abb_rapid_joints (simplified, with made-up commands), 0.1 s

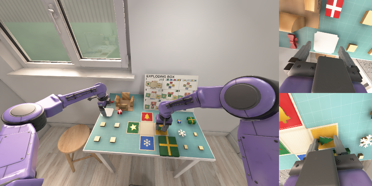R joints 131 0 20 99 -15 -42 46, 494 -122 20, 0 0 -100, 1 -100 0, 53. L joints 100 42 63 72 -50 -88 -37, 605 304 47, 0 0 -100, -100 -1 0, 94. Torso joints 669. Base. Camera 135 6 625, 77 6 -64, 7 -100 0
T_ROB_R: MoveAbsJ [130.9,0.2,20.2,99.4,-15.4,-42.3,45.6], v10, fine, tool0;
T_ROB_R: g_MoveTo 53.2;
T_ROB_L: MoveAbsJ [100.5,41.8,62.7,71.8,-50.3,-87.6,-37.5], v10, fine, tool0;
T_ROB_L: g_MoveTo 93.8;
Set_torso [668.5];
Set_base [0.0,0.0,0.0];

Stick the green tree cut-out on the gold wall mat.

T_ROB_R: MoveAbsJ [131.2,0.2,20.1,99.7,-15.4,-42.1,45.6], v30, fine, tool0;
T_ROB_R: g_MoveTo 68.2;
T_ROB_L: MoveAbsJ [100.5,41.8,62.7,71.9,-50.3,-87.6,-37.4], v10, fine, tool0;
T_ROB_L: g_MoveTo 94.0;
